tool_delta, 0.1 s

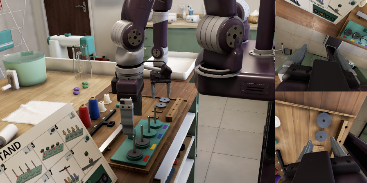R 88 580 1359, 1 100 0, 100 -1 -2, 62. L -29 367 706, 0 100 1, 19 -1 98, 94. Base. Camera 650, -2 38 93, 100 4 0

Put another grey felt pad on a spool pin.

R500500502500500500500 L500500500 B500500500
